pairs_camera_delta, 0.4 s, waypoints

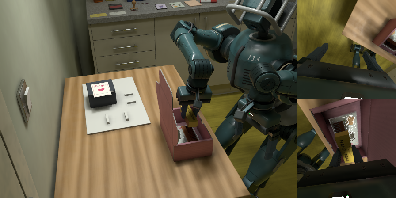R 148 55 1103, -8 72 69, -98 7 -18, 33. L 296 123 863, 5 84 54, -44 -46 77, 110. Base. Camera 760, -5 -84 -54

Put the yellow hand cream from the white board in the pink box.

R: position x=-19 y=+5 z=+3 grip=-3 | base forward=+0 left=+0 turn_left=+0.0
